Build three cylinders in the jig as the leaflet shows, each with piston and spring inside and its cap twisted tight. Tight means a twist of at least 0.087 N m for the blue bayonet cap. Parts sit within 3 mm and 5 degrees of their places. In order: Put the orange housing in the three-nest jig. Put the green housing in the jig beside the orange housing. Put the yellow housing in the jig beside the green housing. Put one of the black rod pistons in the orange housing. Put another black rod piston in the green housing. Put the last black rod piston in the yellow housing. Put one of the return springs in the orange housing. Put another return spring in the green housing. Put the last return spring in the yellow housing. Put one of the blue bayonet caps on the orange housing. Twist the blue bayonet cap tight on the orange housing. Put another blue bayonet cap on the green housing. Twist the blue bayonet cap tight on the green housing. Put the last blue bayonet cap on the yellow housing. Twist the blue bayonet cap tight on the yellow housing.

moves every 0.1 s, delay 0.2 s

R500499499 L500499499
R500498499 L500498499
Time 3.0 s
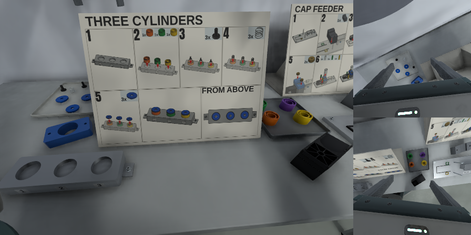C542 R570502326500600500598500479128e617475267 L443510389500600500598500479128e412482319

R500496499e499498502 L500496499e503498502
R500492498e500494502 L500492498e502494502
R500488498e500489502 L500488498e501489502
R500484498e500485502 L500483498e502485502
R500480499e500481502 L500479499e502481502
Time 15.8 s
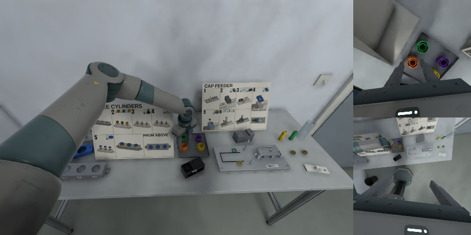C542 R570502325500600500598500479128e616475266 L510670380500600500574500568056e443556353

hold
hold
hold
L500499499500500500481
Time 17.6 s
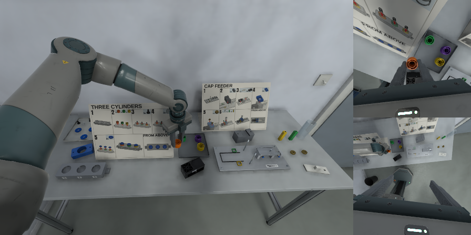C542 R570502325500600500598500479128e616475267 L495649366499600505582498557038e423538350

L410500479502512502500e409519467
L409501482502512502500e410520459
L409501483503512502500e411519450
L409500484503512502500e414522441
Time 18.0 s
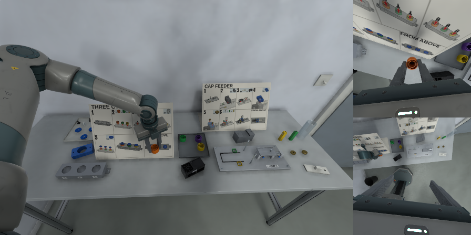C542 R570502325500600500598500479128e617475267 L470648359499600506588498547038e401540343

L409500484503512502500
L410501484503512502500e425524426
L411501484503512502500
L410501484503512502500
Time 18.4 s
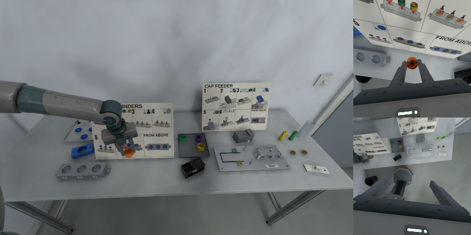C542 R570502325500600500598500479128e617475267 L439648354499599510594498534038e370547324

L410500484503512502500
L411501484503512503500
L411502483503512503500
L412504483503512503500
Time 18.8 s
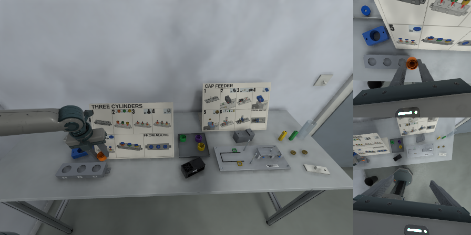C542 R570502326500600500598500479128e617475267 L409649350500599513598498520038e348553295

L413507484503511502500
L420515485502508502500e490512442
L432522488e495510461
L455528494
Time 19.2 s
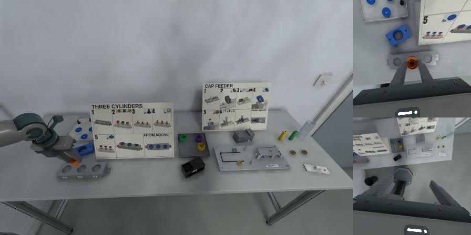C541 R570502326500600500598500479128e617475268 L380651345500599517600499506038e339559266

L477527501
L493519504
R502500499 L499509503
hold
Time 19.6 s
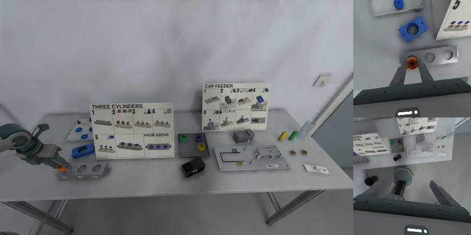C541 R570502326500600500598500479128e618475268 L366660343500599517600500504038e338561257

hold
hold
hold
hold
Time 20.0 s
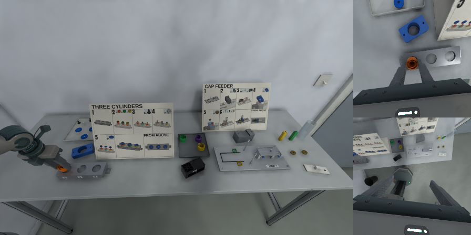C541 R570502326500600500598500479128e617475268 L365662343499599517600500504038e338561259

L503498500
hold
hold
hold
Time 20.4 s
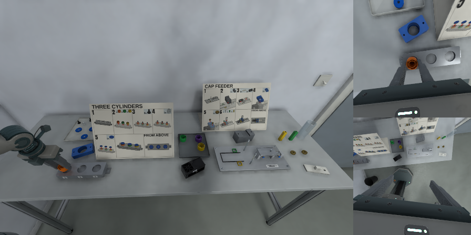C541 R570502326500600500598500479128e617475268 L365662344499599517600500504038e338561259

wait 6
L501499499
L501502500
L502504500
L502505500
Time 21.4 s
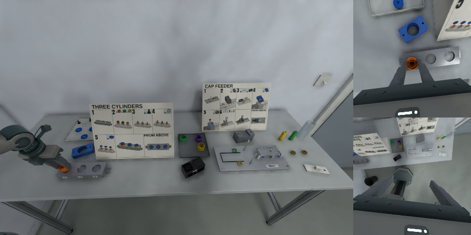C541 R570502326500600500598500479128e617475268 L366662344499599517600500504038e338561259

L501505500
L501505499
L500504497
L500503495e500497503
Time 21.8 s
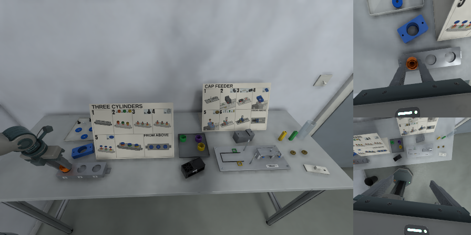C541 R570502326500600500598500479128e617475268 L366664344499599517600500504038e338561261

L501502494e500496502
L501501495498500500500e500495505
L501501497495500499500e502497513
L501503498492500499500
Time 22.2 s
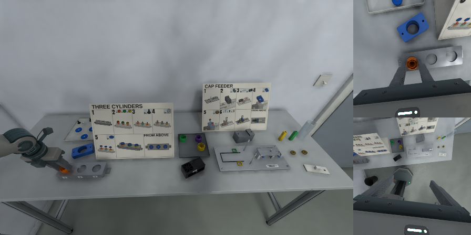C541 R570502326500600500598500479128e617475268 L366665343499598518600500504038e338560261

L501504499491500500500
L501503500490500500500
L501502500490500500500
L501501500491500500500
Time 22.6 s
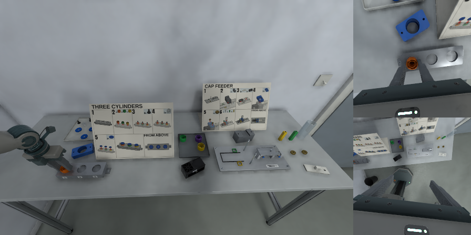C542 R570502326500600500598500479128e617475267 L366666343500600509600500504038e339559266

hold
L501500500498500500514
L501499499500500500513
hold
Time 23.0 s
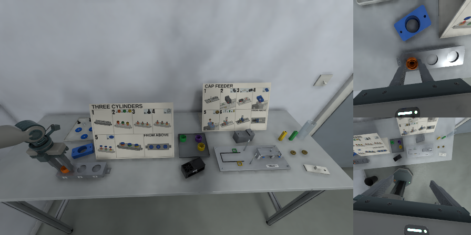C542 R570502326500600500598500479128e617475267 L366667344500600500600500504053e340558273

L501498499500500500500
hold
hold
hold
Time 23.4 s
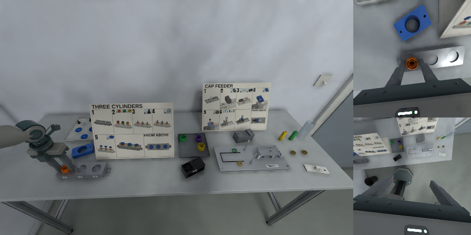C541 R570502326500600500598500479128e617475267 L366667344500600500600500504051e340558273

L500499499
hold
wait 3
L504483499
L510468500500499500500
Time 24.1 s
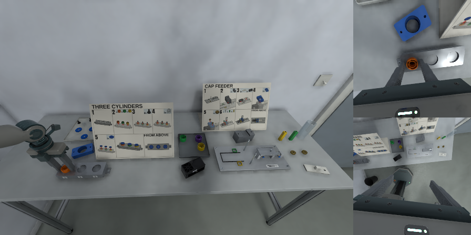C541 R570502326500600500598500479128e617475267 L366667344500600500600500504051e340558274

L530457503501494500500
L552456506501489501504
L571464509501485501500
L581473511501483501500
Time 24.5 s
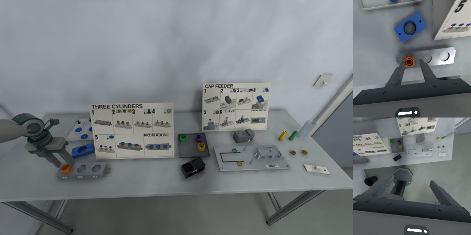C541 R570502326500600500598500479128e618475268 L371658345500600501600500508052e340558271

L585482511501482501500e520492558
L587487511501481501500e527491566
L587491510501481501500e535490570
L588493510502481501500e542492574
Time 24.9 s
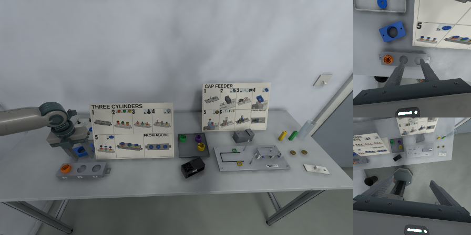C542 R570502326500600500598500479128e617475267 L397649349498600502596501527055e344556284

L588494510502481500500e550492574
L589494511502481500500e558493574
L588494511502480500500e563495570
L588494511502480500500e569496566
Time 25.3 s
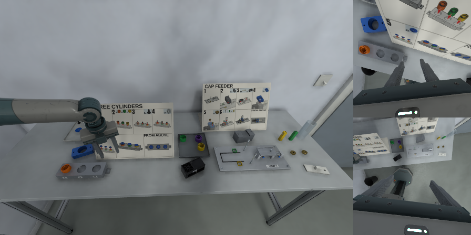C542 R570502326500600500598500479128e617475267 L426647353496600503588502548055e356553308

L588493510502481500500
L588492510502481501500
L588492510502481501500
L588493512502481501500e586501543
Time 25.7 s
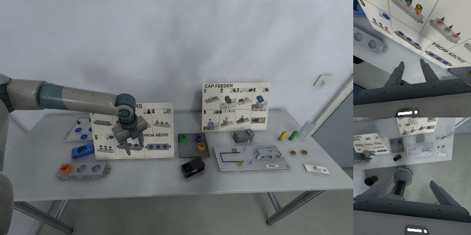C542 R570502326500600500598500479128e617475267 L459645358493600504573502568055e385551335

L587494515502481500500e585501535
Re499501503 L584496522502481500500e586502528
L578500533502481500500e581505521
L569505545502482500500
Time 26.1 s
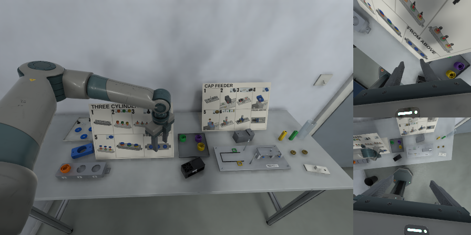C542 R570501325500600500598500479128e616475267 L484642362491600504558502581055e406550346

L553513560503483500500
L536519569503485500500
L520530566502489500500
L510538555e542532499
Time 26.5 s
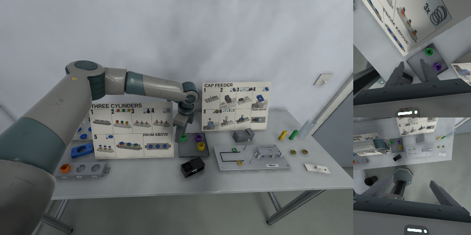C542 R570501325500600500598500479128e616475267 L506644378489599503540501592055e432553353

L501539536e526528497
L496533520
L493521508
hold
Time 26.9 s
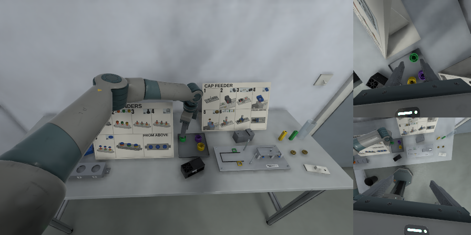C542 R570502325500600500598500479128e616475266 L510657395488599502533502595055e447563352

hold
hold
hold
hold
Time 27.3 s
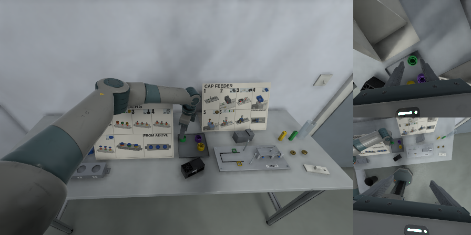C542 R570502325500600500598500479128e617475267 L509661397489599504533500594055e447567352

hold
L499499499
L498499499
L497499499
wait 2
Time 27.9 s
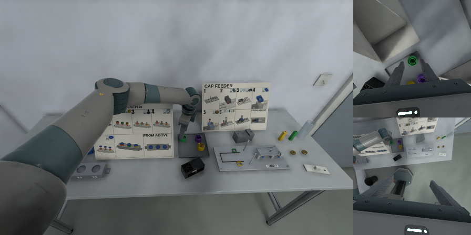C542 R570502325500600500598500479128e617475267 L509662397489599504533500594055e447567352

hold
L500508499
L500517499
L500523498
L499522499
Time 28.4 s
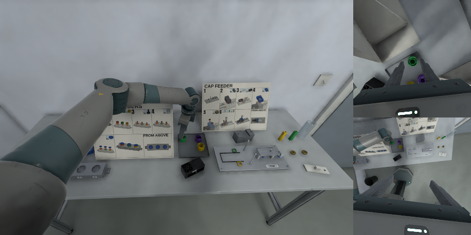C542 R570502325500600500598500479128e617475267 L508662397489599504533500594055e447567352

L498516499
L499509499
hold
hold
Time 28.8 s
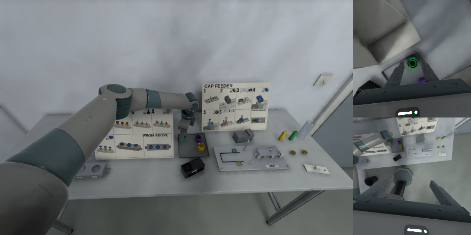C542 R570502325500600500598500479128e617475266 L508670396489599504533500594055e448573351

L499499499
L499499499500500500490
L499500499
hold
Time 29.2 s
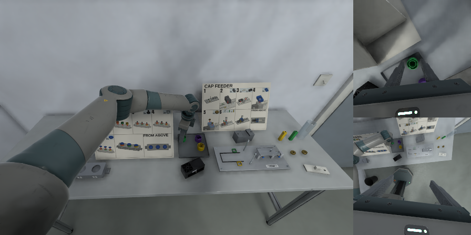C542 R570502325500600500598500479128e617475267 L509671397489599504533500594051e448573351

hold
L499499499501500500481
hold
hold
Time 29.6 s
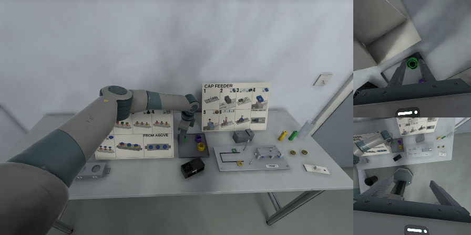C542 R570502325500600500598500479128e617475267 L509671396489599504533500594045e449573351

hold
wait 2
L499483498
L499466495500501500500e495478504
L500446483500506500500e484464505
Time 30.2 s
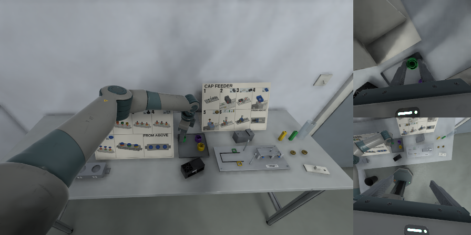C542 R570502325500600500598500479128e617475267 L508671397488599504533500594039e448573351

L498438466501512501500e478456505
L494444446501517502500
L486458432502519502500
L467475430501520503500
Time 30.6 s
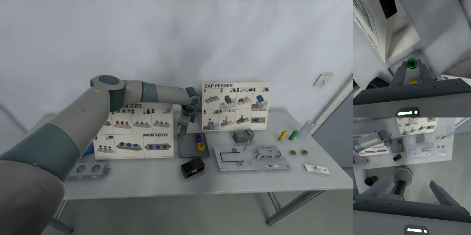C542 R570502325500600500598500479128e616475266 L509657392489599506539499592039e443562353

L447486438501520503500e443483493
L428494452501521503500e429486487
Re499501503 L418499463501521502500e422490481
L413502472501521502500e416494474
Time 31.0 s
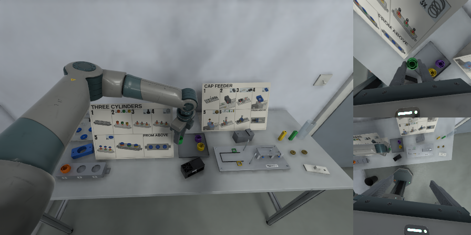C542 R570502325500600500598500479128e616475267 L500646371488599512558497581039e428553352

L412503477501520503500e416496468
L412505480502520503500e415499460
L412504482502520503500e416499452
L412504483502521503500e417501443
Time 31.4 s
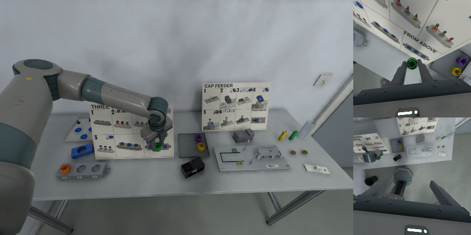C542 R570502325500600500598500479128e617475267 L473646361490598517576496564039e401549344

L412504483502521503500e417502433
L413504482503521503500e420507423
L413503481503520502500e425510412
L413503481503520502500e433512403
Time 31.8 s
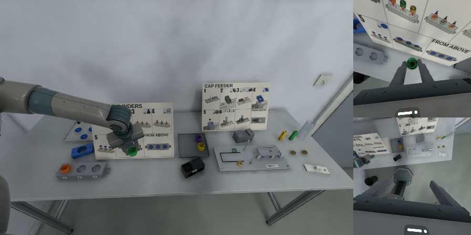C542 R570502325500600500598500479128e617475267 L444647355492597522590497544039e372549325

L414503481503520502500e441518396
L414505481503520503500e452521394
L416510481503519503500e465522400
L424518483502513503500
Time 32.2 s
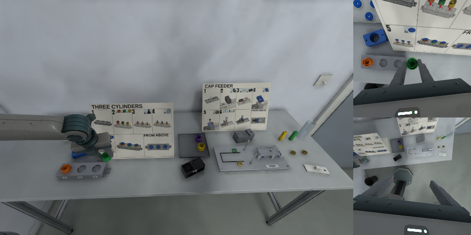C542 R570502326500600500598500479128e617475267 L415649350497596526598497522039e348554293

L436525487
L459528495
L479526502
L493518505
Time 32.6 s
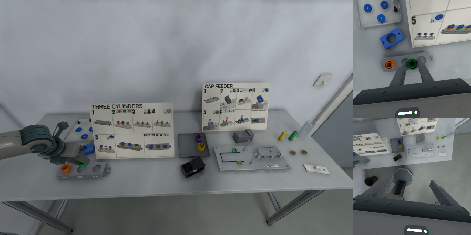C541 R570502326500600500598500479128e618475268 L389654344499596529600499505039e339560264

hold
hold
hold
hold
